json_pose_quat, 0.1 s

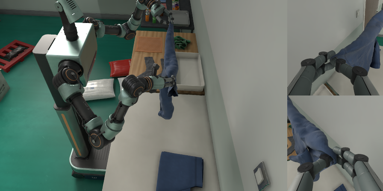R 574 -225 631, 68 62 -38, 73 -61 31, 0, tips 0 -8 146, 12 3 147, -12 4 148. L 573 224 661, 69 -62 -38, -73 -61 -31, 0, tips 0 -2 144, 12 -7 149, -12 -8 142. Base. Camera 488 -969 1336, -4 67 -74, 100 7 1
{"right": {"position": [0.574, -0.225, 0.631], "rotation": [0.111, -0.713, -0.428, -0.544], "gripper": 0.000, "thumb": [0.000, -0.008, 0.146], "index": [0.012, 0.003, 0.147], "middle": [-0.012, 0.004, 0.148]}, "left": {"position": [0.573, 0.224, 0.661], "rotation": [0.109, 0.714, -0.425, 0.545], "gripper": 0.000, "thumb": [0.000, -0.002, 0.144], "index": [0.012, -0.007, 0.149], "middle": [-0.012, -0.008, 0.142]}, "base": [0.000, 0.000, 0.000]}

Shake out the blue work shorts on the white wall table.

{"right": {"thumb": [0.000, 0.023, 0.126], "index": [0.012, -0.021, 0.132], "middle": [-0.012, -0.024, 0.131]}, "left": {"rotation": [0.108, 0.714, -0.425, 0.546], "thumb": [0.000, -0.027, 0.125], "index": [0.012, 0.024, 0.131], "middle": [-0.012, -0.001, 0.139]}, "base": [0.000, 0.000, 0.001]}
